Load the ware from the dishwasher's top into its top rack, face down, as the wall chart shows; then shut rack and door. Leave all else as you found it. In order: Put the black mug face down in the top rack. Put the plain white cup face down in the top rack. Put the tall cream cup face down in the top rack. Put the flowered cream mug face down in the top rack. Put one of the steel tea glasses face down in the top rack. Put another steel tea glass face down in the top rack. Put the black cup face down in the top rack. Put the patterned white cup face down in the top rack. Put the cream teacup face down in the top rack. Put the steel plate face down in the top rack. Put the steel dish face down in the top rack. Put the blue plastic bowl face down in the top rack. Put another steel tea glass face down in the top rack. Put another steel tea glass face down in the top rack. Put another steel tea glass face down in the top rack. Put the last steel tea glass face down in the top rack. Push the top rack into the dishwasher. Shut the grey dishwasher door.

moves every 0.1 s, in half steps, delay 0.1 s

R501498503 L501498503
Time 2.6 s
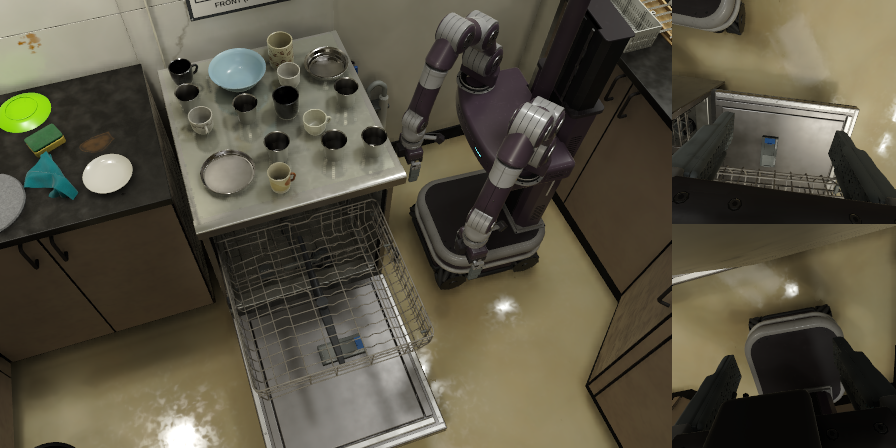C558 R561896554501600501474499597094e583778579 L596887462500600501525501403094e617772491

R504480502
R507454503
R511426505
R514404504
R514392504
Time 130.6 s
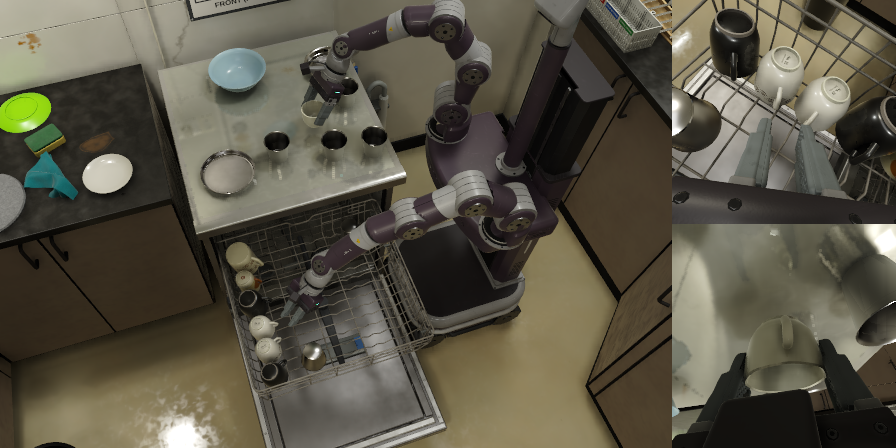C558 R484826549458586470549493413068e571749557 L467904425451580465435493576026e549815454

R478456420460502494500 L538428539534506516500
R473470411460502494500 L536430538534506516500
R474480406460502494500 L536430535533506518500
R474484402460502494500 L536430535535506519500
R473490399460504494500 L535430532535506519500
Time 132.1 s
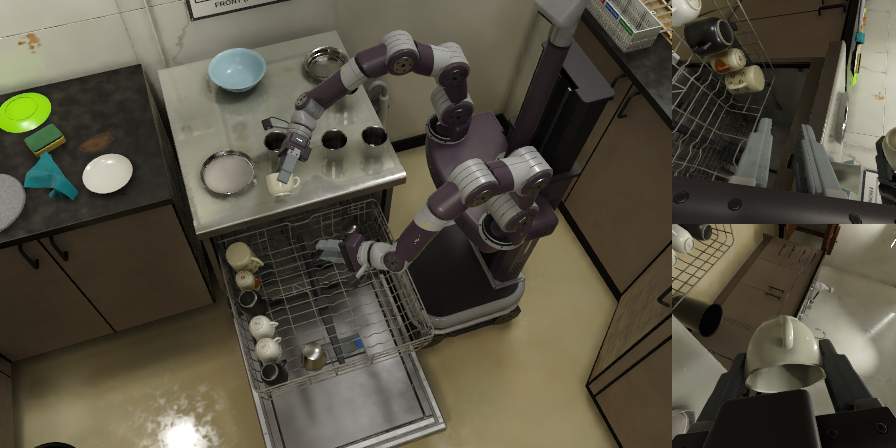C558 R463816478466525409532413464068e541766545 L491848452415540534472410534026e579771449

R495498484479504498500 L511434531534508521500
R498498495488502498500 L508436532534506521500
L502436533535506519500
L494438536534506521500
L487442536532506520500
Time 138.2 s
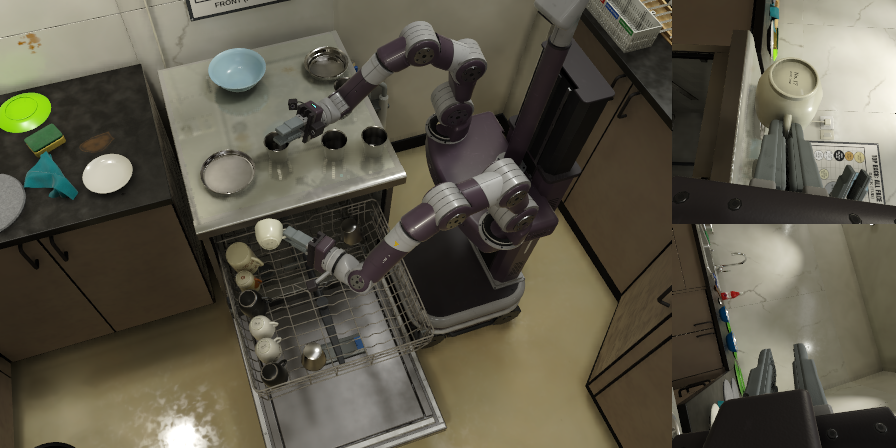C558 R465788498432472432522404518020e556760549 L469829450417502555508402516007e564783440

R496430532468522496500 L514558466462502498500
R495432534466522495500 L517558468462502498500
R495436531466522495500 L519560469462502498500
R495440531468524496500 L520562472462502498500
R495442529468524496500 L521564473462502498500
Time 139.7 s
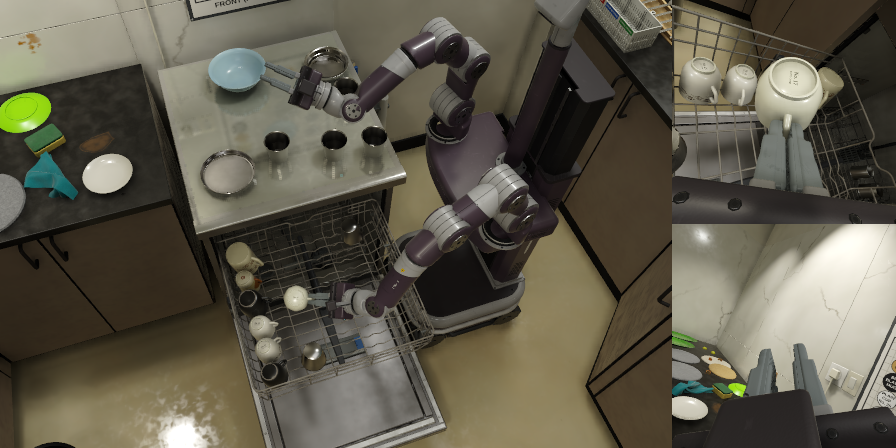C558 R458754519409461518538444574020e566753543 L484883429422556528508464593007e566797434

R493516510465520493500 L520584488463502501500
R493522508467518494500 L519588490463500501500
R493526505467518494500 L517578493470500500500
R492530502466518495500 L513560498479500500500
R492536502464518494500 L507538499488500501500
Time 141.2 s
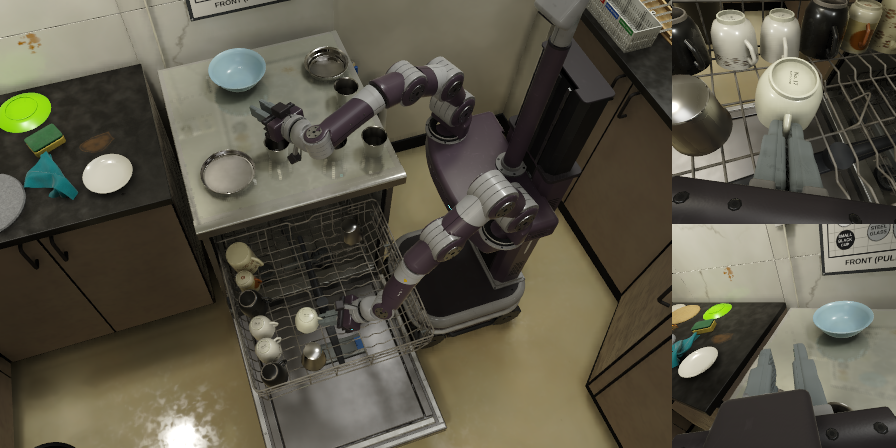C558 R451787518432526569572506569020e544768521 L489912425424565507510500600007e567816439

R495562488464516494500
R497562489465516493500
R497562489465514493500
R496562486464514494500
R497562485464514494500
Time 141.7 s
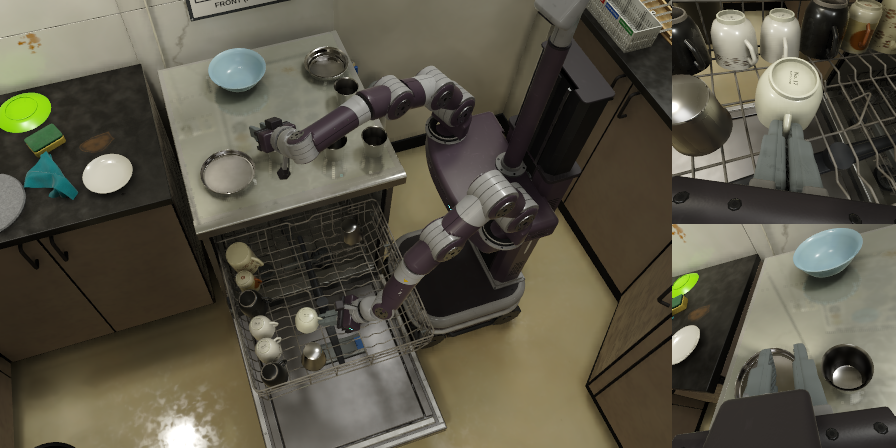C558 R449804514445552566583521552020e536776517 L489912425424565507510500600007e567816439

R498558487465514493500
R498556487465516493500
R499552486464516494500
R499550486464514494500
R499542488464514494500
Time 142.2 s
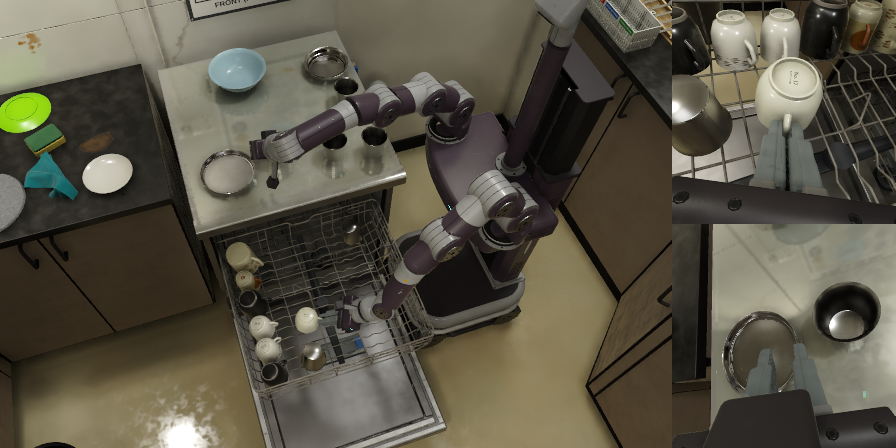C558 R448820510458574552590529531020e529783517 L489912425424565507510500600007e567816439

R501532489465514493500
R502522492472512494500
R503512495477508497500
R503506499483506498500
L502496501
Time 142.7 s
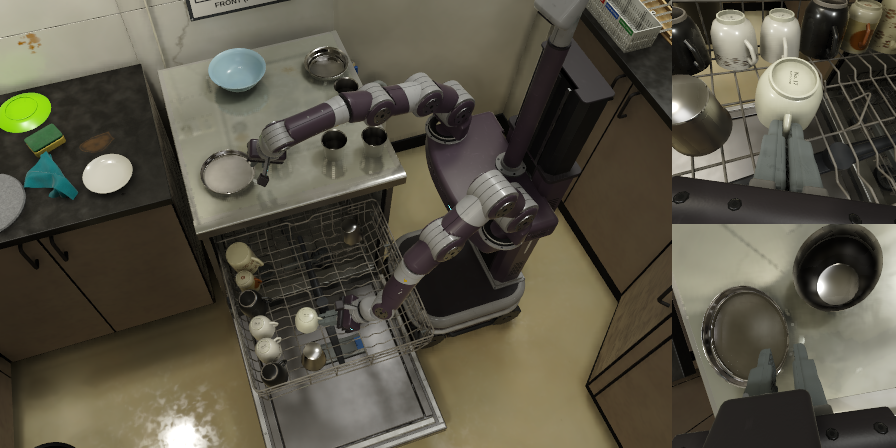C558 R448828507468588534595530512020e526784521 L489912425424565507510500600007e567816439

hold
hold
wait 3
R503498504 L499498502
hold
hold
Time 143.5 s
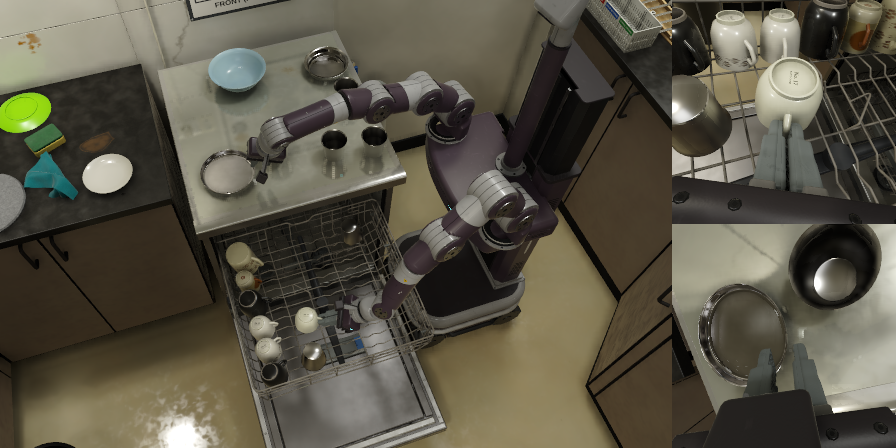C558 R448828507469590531595529510020e526784522 L489912425424565507510500600007e567816439

hold
R497518510 L501514503498500499500
R491538516 L502532505499502497500
R488548518 L503536504
R488544518 L504528502
R490538518 L506522501
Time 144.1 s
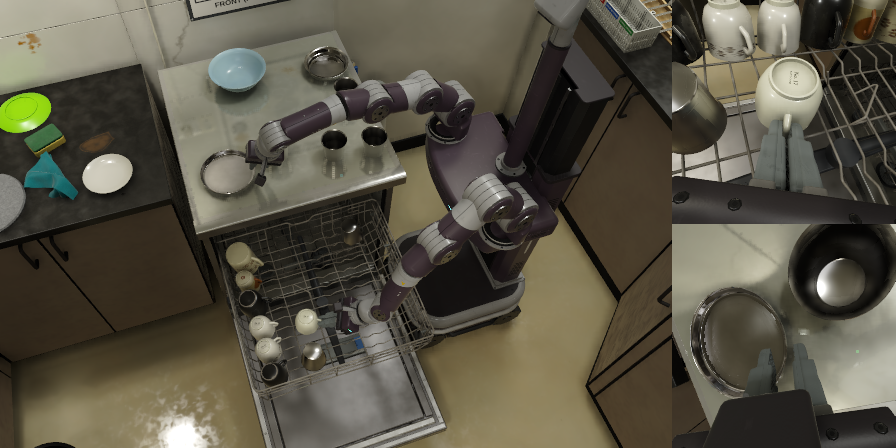C558 R446835509469590531595529510020e525785523 L489917426425566508511500599007e566821438

R492530514 L505518503
R494526511 L504510502
R495522509 L502502501
R497512505
hold
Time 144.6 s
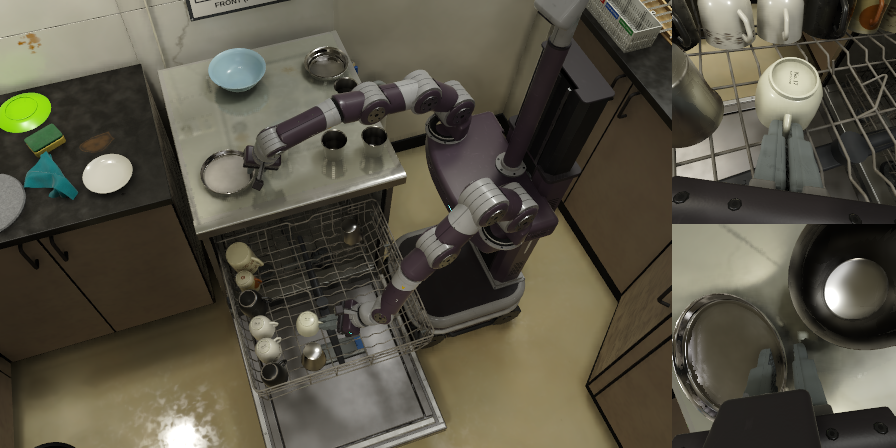C558 R443844512469590531595529510020e523788524 L489922426425565508511500599007e566825438

R501500503
R501500503500500500480 L502500501498500499519
hold
hold
hold
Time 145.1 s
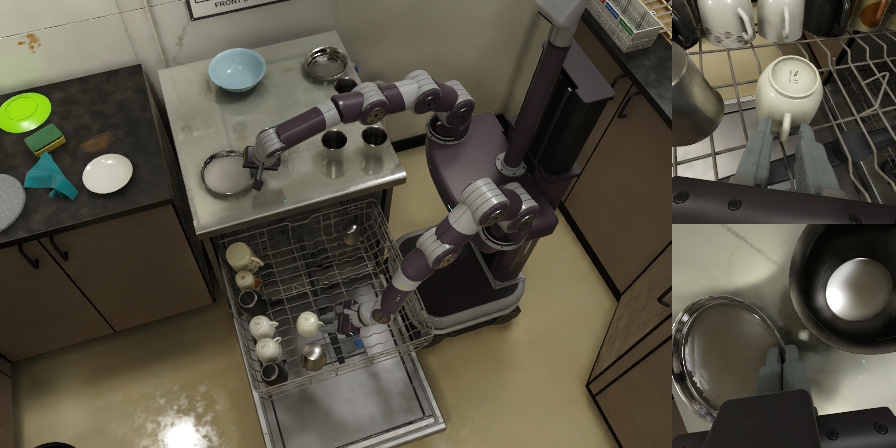C558 R443844513469590531595529510005e523788524 L490922426425566507511501599026e566825438

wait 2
L504494502
L516484500
R503496504 L531470497503500499500
R504480502 L545458497505500498500
R504458500 L552448496511500497518
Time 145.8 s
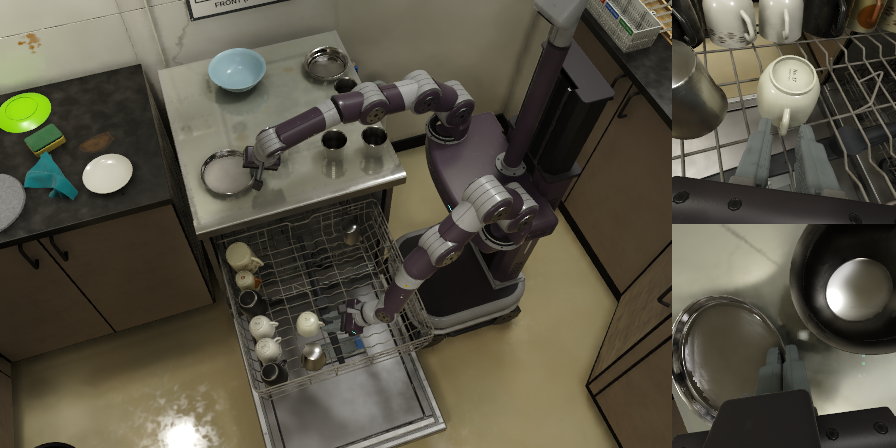C558 R443844513469590531595529510005e523788524 L493919426425566508510500599026e568821438

R506436497502494501500 L553428499522500496500
R515424490504488500500 L549410502533498493500
R533424472506482501500 L537402504537500490500
R552434455509476500500 L521400507538500489500
R566446445509472500500e556434485 L510396507540500490500e504454488
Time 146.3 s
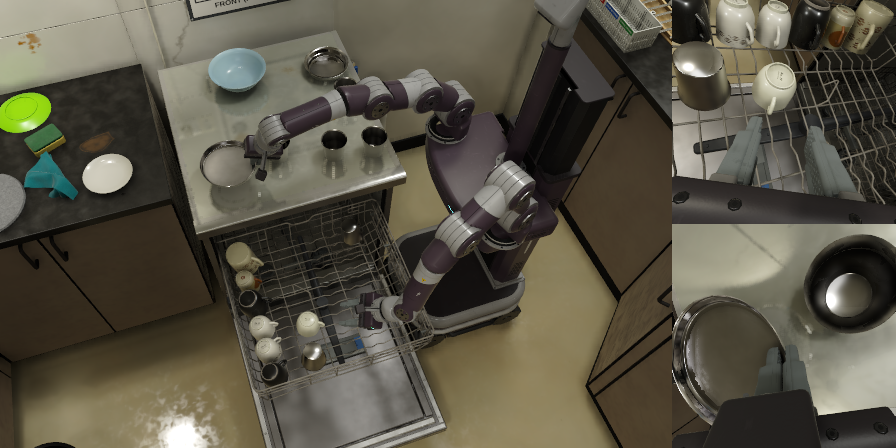C558 R446829510467589531594529519005e527781524 L506899426428566521508479597044e575800434

R572458439510472499500e534460491 L501394510540500490500e508432486
R575468438508472498500 L496394512538500489500
R573476437508472498500 L491396513540500490500
R572478439509472500500 L483392514539500491500
R566482445509472500500 L480394516539500491500
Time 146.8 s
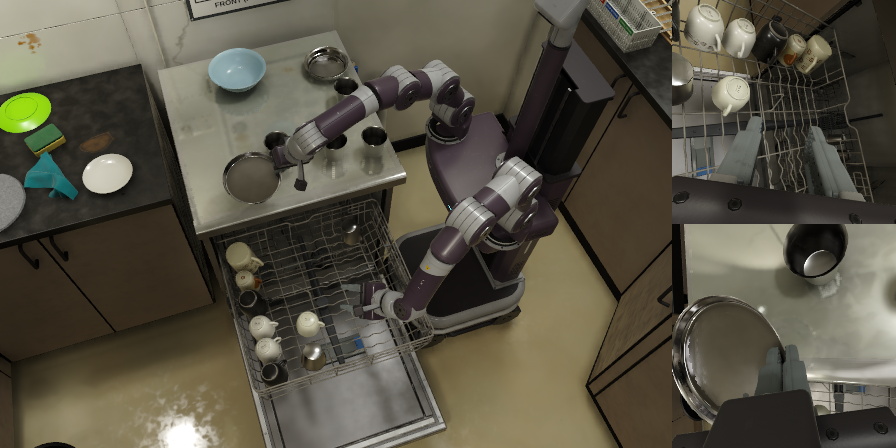C558 R465818493459587529586525545005e542769520 L506871428432560542504446584044e577782431

R548488462507478499500 L476396519540500490500
R527494480505484498500 L471398521538500489500
R509498491 L467402523537500490500
R503498499 L465402527539500491500
L463408530539500491500
